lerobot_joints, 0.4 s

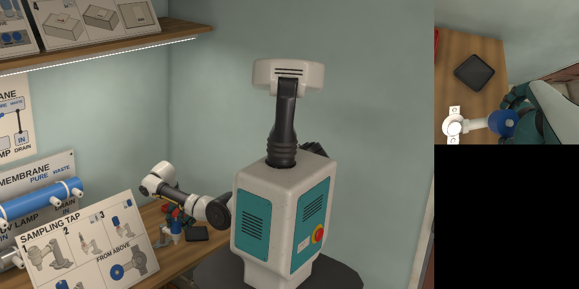R joints 43 -5 50 -20 -106 129, 548 -245 900, 18 20 -96, -60 -75 -27, 41, tips 5 18 123, 25 72 125, 6 77 125, -10 43 56, -22 41 51. Torso joints 446. Base. Camera -537 869 1902, 58 -71 -40, -77 -64 3
{"j1.pos": 42.8, "j2.pos": -4.8, "j3.pos": 49.6, "j4.pos": -20.4, "j5.pos": -105.7, "j6.pos": 129.4, "grip.pos": 43, "thumb_x.pos": 4.8, "thumb_y.pos": 18.4, "thumb_z.pos": 123.0, "index_x.pos": 25.2, "index_y.pos": 72.4, "index_z.pos": 125.1, "middle_x.pos": 6.1, "middle_y.pos": 76.5, "middle_z.pos": 125.0, "ring_x.pos": -10.0, "ring_y.pos": 43.0, "ring_z.pos": 55.9, "little_x.pos": -21.7, "little_y.pos": 41.4, "little_z.pos": 51.2, "t1.pos": 446.5, "forward.pos": 0.0, "left.pos": 0.0, "turn_left.pos": 0.0}

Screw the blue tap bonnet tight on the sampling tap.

{"j1.pos": 41.1, "j2.pos": -5.2, "j3.pos": 57.4, "j4.pos": -23.9, "j5.pos": -108.0, "j6.pos": 115.1, "grip.pos": 74, "thumb_x.pos": 14.3, "thumb_y.pos": 3.6, "thumb_z.pos": 124.3, "index_x.pos": 23.9, "index_y.pos": 90.1, "index_z.pos": 125.3, "middle_x.pos": 6.0, "middle_y.pos": 90.0, "middle_z.pos": 125.1, "ring_x.pos": -9.9, "ring_y.pos": 40.6, "ring_z.pos": 61.6, "little_x.pos": -20.9, "little_y.pos": 39.5, "little_z.pos": 58.1, "t1.pos": 446.4, "forward.pos": 0.2, "left.pos": 0.0, "turn_left.pos": 0.0}
